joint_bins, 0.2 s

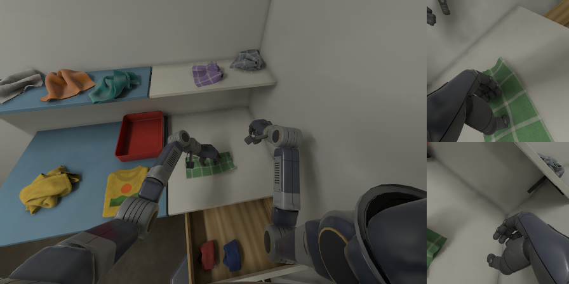R joints 9 12 6 105 11 -70 -15, 532 -273 932, 20 0 -98, 98 0 20, 28, tips 15 25 124, 21 69 125, 4 69 125, -13 69 122, -28 71 109. L joints -14 40 -14 43 46 -68 -76, 520 -70 780, 0 -2 -100, -3 100 -2, 40, tips 15 -20 124, 21 -74 125, 4 -74 125, -13 -75 122, -27 -77 109. Torso joints 636. Base. Head -10 52. Camera 112 -19 1490, 60 -10 -79, -17 -98 0

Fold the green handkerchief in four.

128 128 128 128 128 128 128 75 128 128 128 128 128 128 128 128 128 128 128 128 128 128 128 128 128 128 126 128 129 127 106 128 128 128 128 128 128 128 128 128 128 128 128 128 128 128 128 128 128 128 128 128
